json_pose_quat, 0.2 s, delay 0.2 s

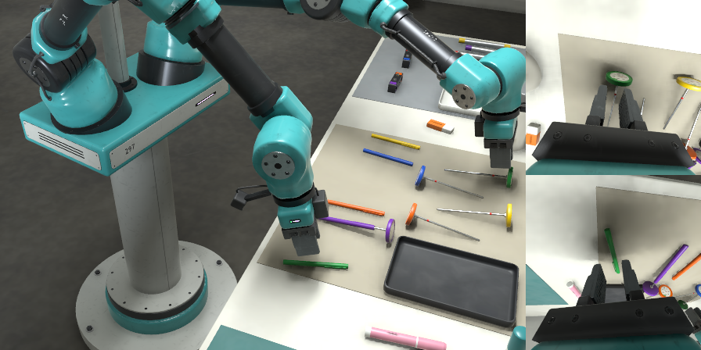R 690 -278 60, 23 12 -97, -47 88 0, 28. L 898 162 59, 25 4 -97, 15 -99 0, 23. Camera 1031 -945 750, -44 67 -59, 84 55 1
{"right": {"position": [0.690, -0.278, 0.060], "rotation": [0.126, -0.241, 0.962, 0.030], "gripper": 0.028}, "left": {"position": [0.898, 0.162, 0.059], "rotation": [0.011, -0.989, -0.074, -0.125], "gripper": 0.023}}

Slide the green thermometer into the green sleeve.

{"right": {"position": [0.705, -0.269, 0.019], "rotation": [0.125, -0.243, 0.961, 0.030]}, "left": {"position": [0.894, 0.153, 0.018], "rotation": [0.011, -0.989, -0.073, -0.124]}}
